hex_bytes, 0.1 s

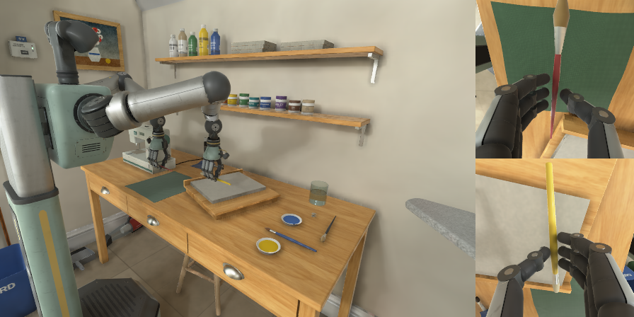R -98 420 1059, 1 100 0, -65 0 -76, 10, tips 0 -16 145, 23 13 146, 0 12 146, -23 11 147. L -395 430 1226, 0 100 -1, 65 1 76, 15, tips 0 17 144, 23 -16 146, 0 -16 146, -23 -16 146. Base. Camera 551, 1 30 95, 100 -3 0

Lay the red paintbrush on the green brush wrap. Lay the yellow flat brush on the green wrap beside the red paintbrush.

800800800800800800FFF8008008008008008008008008008008008007F7803838800800800FF3800800800800800800800800800800800800800800800
